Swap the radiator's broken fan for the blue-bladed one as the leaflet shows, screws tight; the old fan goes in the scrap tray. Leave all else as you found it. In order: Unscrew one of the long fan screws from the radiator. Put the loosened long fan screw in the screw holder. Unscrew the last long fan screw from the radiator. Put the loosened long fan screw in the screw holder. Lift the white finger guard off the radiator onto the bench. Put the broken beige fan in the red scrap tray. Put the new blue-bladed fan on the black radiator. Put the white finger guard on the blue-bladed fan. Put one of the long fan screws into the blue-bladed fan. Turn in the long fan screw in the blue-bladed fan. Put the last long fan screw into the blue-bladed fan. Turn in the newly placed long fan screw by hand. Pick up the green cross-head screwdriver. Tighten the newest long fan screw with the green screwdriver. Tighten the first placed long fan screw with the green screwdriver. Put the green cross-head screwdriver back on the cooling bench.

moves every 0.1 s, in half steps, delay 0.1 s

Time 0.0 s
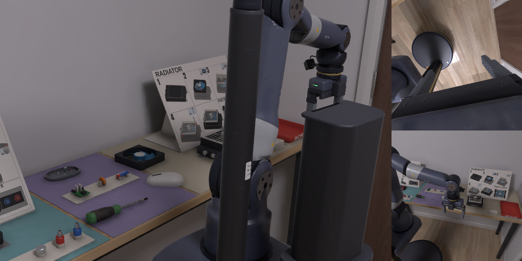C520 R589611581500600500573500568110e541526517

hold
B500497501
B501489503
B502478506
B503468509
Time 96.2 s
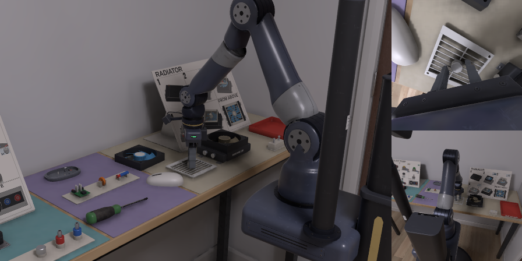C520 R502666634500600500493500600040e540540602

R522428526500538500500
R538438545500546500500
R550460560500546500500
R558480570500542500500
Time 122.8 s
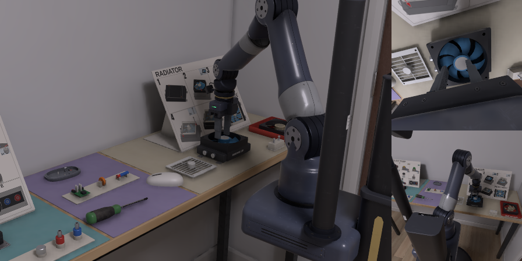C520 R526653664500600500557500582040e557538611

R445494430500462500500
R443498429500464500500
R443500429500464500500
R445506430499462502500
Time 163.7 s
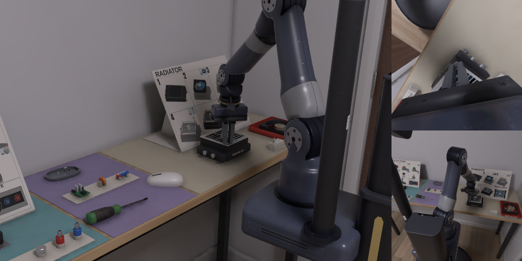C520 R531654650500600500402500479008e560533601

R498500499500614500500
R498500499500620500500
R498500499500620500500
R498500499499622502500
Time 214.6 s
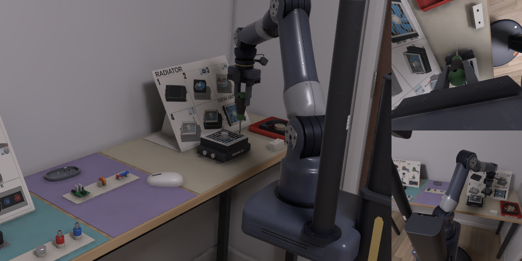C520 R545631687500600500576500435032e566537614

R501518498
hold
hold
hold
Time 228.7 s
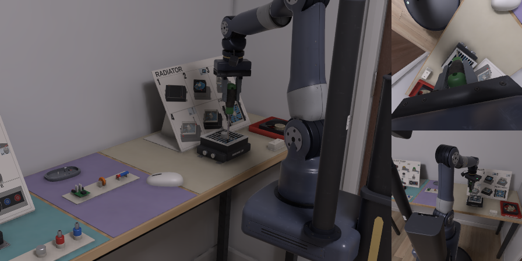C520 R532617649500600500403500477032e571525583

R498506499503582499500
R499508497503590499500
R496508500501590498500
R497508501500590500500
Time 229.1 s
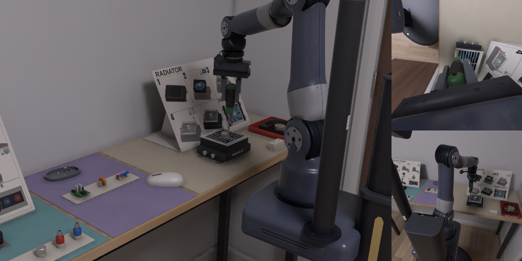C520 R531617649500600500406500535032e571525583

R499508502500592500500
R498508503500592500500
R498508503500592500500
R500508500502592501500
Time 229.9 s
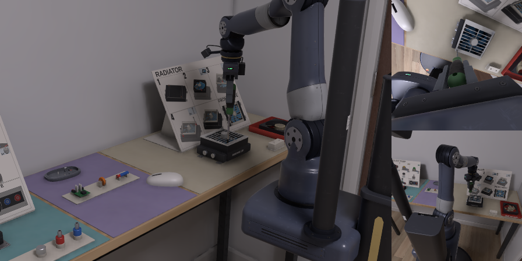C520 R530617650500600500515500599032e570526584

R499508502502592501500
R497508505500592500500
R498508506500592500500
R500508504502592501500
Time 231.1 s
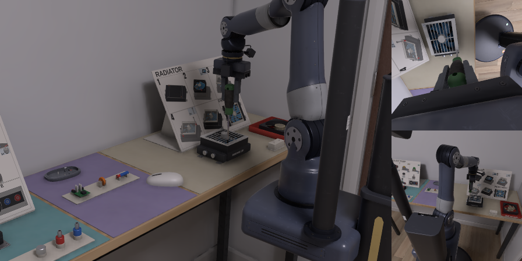C520 R532617651500600500581500441032e570526584

R502508501502590501500
R502508501502592501500
R502508501502592501500
R498508499503594499500
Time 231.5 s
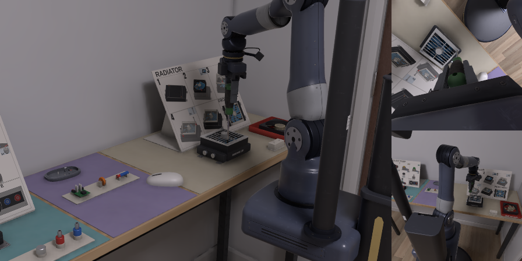C520 R532617651500600499526499403032e570526584

R498508499503594499500
R498508499503592499500
R502508501502580501500
R502508501502558501500
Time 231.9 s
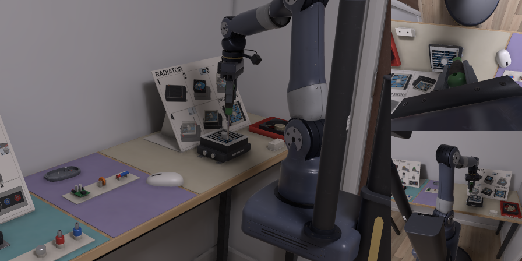C520 R532617650501600499461499408032e570526584

R502508501502540501500
R500508500503534499500
R500500500500494500500
hold
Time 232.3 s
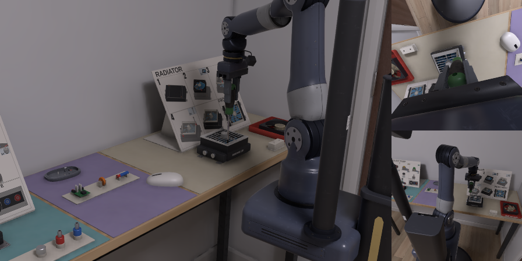C520 R532617650500600499439499421032e570526583

hold
hold
hold
R502488501500500500507
R498474496503492499500
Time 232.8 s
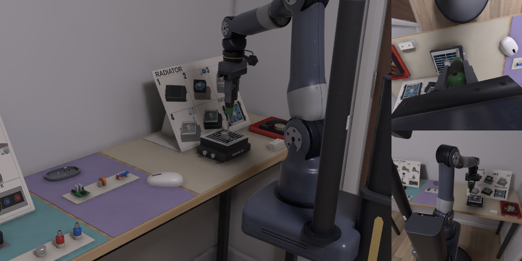C520 R532617650500600499446499416032e570526583

R484460485502452501500
R469456464502408504500
R450472440501388506500
R437490424498386506500
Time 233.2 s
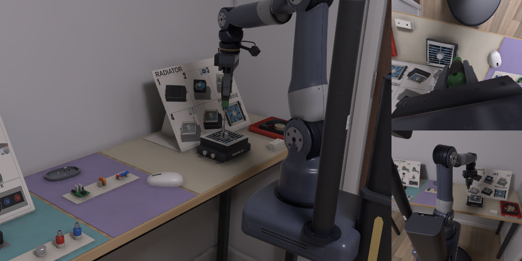C520 R527609645498600501488501401032e572525579

R432500417497384505500
R432502417496384507500
R432500417494386506500
R433500412495384504500
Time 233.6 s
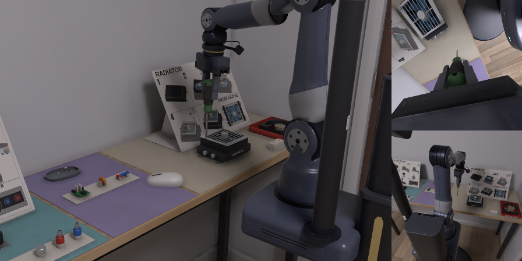C520 R512609627496600496569500427032e572524574

R433502415493384503500
R435502419492386502500
R435500416493386500500
R437500417493386500500
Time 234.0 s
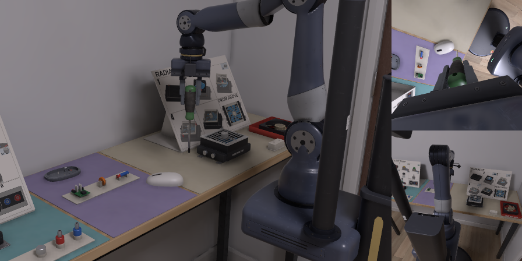C520 R498609609501600491600499505032e568525574

R434502418492384497500
R434502420493384496500
R437500420495384497500
R438500423495384497500
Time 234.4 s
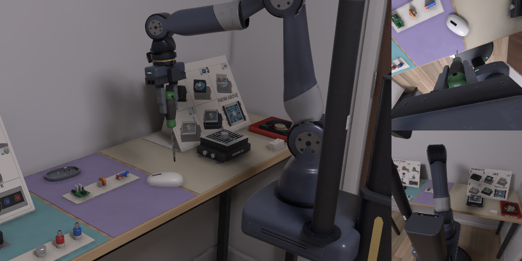C520 R483609591512599492560499580032e556527575

R435500423496384495500
R433502422499384494500
R434506425500386493500
R435516428503392488500
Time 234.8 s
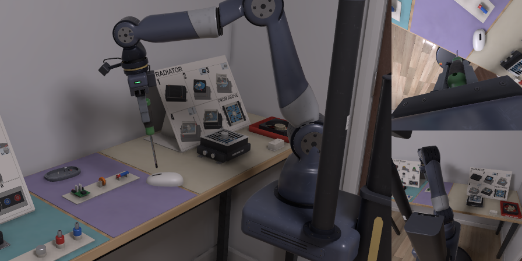C520 R469610574518598505478500597032e542532570

R449542442511414479500
R465570459523442472500
R482590477529470469500
R493598489531490470500
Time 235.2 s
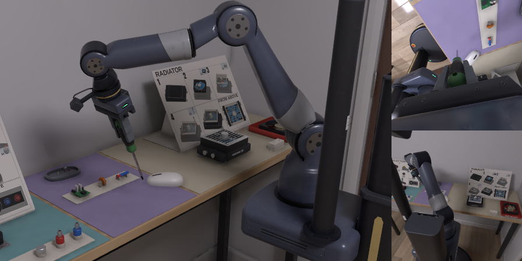C520 R458621563528592528429500570032e524543560

R493600493525500476500
R490596486516500486500
R476580475500500500500
R464564463487500513500
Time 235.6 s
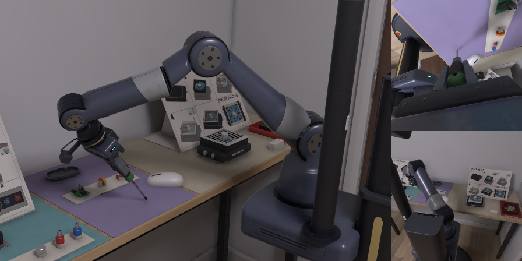C520 R455642560540581542428500569032e508560552

R461560464480502520500
R465560466477500521500
R470562469478500519500
R476562471481500519500
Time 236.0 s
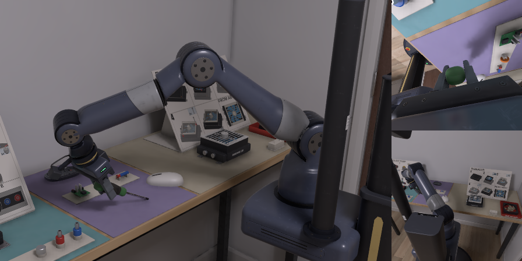C520 R447656552530590531428500569032e504566551

R482556479481500519500
R487546483485500516500
R491526492489502510500
hold
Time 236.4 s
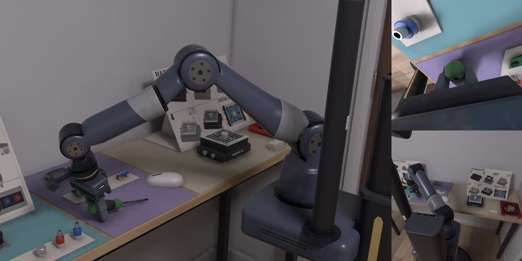C520 R443668547519596520428500569032e503568551

R502498501499500502500
hold
hold
hold
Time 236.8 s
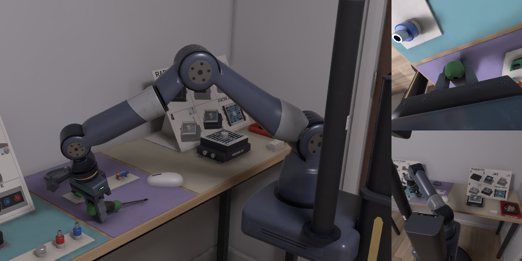C520 R442668547518597519428500569032e503568552

R503502499
R503508499
R503510499
R502508501
hold
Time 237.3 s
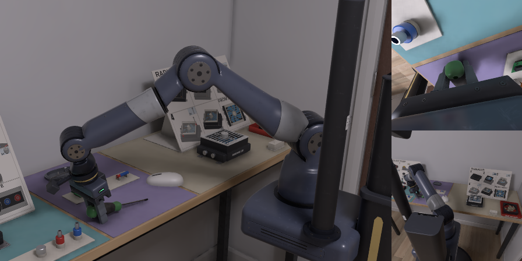C520 R442670547518597519428500569032e502569551

R502498501
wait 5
R502498501500500500512
hold
R502496501
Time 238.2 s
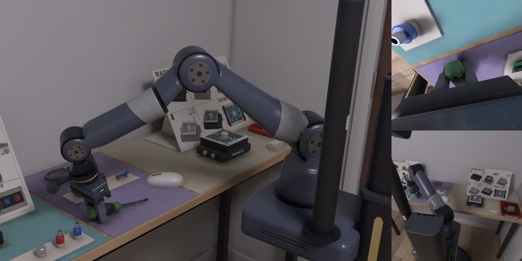C520 R442670547518597519428500569034e502569551

hold
hold
hold
hold
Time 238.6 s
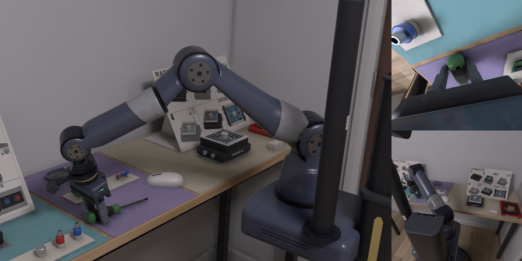C520 R442669547518597519428500569044e502569551

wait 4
R504500500
hold
R502498501
hold
R502496501
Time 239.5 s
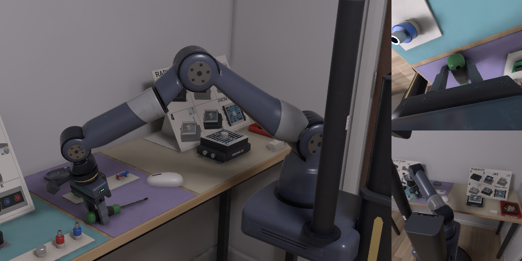C520 R442669547518597519428500569044e502569551

R503472499
R504440498499500502500
R509418489490500508500
R516408482482500517500
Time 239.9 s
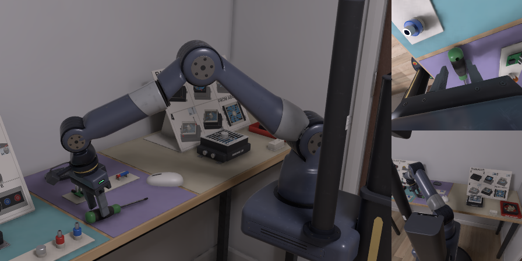C520 R443661547517597518428500569044e504565552

R519400477477500521500
R522402473476500523500
R516434482483500515500
R507474493
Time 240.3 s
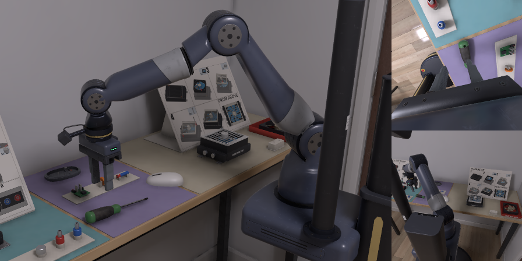C520 R447641541501600502428500569044e519548555

R501496498
R502498501500500500500
R503498502
hold
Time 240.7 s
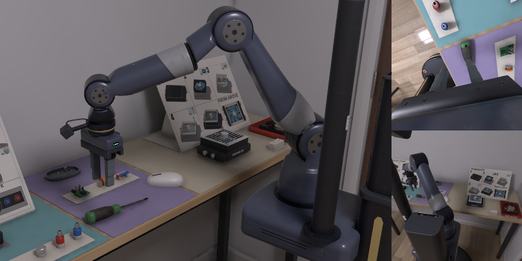C520 R447640541500600500428500569044e522545556

hold
hold
hold
hold
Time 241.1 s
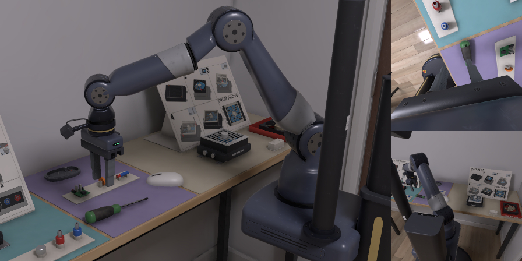C520 R447640541500600500428500569044e522545556

hold
hold
hold
hold
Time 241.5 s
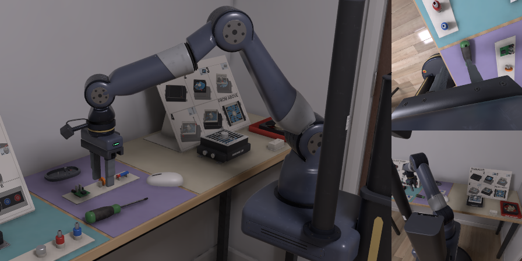C520 R447640541500600500428500569044e522545556

done
